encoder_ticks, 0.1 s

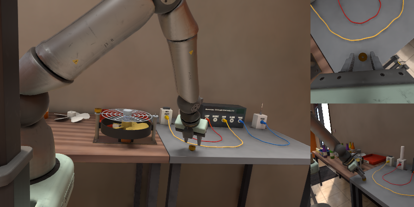R joints 101 43 39 114 -6 0 -37, 311 -516 844, 52 -35 -78, -56 -83 -1, 42. Torso joints 474. Base. Camera -460 -207 1130, 97 -18 -18, -17 -98 9
3203,2535,2493,3348,1984,2051,1621,42,474,0,0,2048

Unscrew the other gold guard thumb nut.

3044,2428,2344,3307,2052,2180,1724,42,474,0,0,2048
